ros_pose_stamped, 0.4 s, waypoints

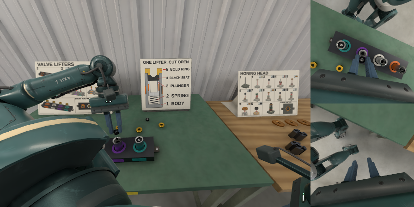R 289 -100 66, 0 1 -100, 99 -17 0, 30. L 194 336 108, -19 -28 -94, -82 58 0, 19. Base. Head 42 33. Camera 95 60 385, 62 56 -55, 67 -74 0
right_pose: {position: {x: 0.2892, y: -0.0997, z: 0.0659}, orientation: {x: -0.765, y: -0.644, z: -0.004, w: 0.003}}
right_gripper: {position: 0.0299}
left_pose: {position: {x: 0.1937, y: 0.3360, z: 0.1081}, orientation: {x: 0.453, y: -0.874, z: 0.082, w: 0.154}}
left_gripper: {position: 0.0186}
base: {forward: 0.0000, left: 0.0000, turn_left: 0.000}
head: {pan: 0.731, tilt: 0.576}

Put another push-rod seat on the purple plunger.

right_pose: {position: {x: 0.2893, y: -0.0997, z: 0.0663}, orientation: {x: -0.763, y: -0.646, z: -0.007, w: 0.007}}
left_pose: {position: {x: 0.1919, y: 0.3371, z: 0.1086}, orientation: {x: 0.451, y: -0.875, z: 0.079, w: 0.156}}
left_gripper: {position: 0.0000}
base: {forward: -0.0004, left: -0.0003, turn_left: 0.000}
head: {pan: 0.716, tilt: 0.578}
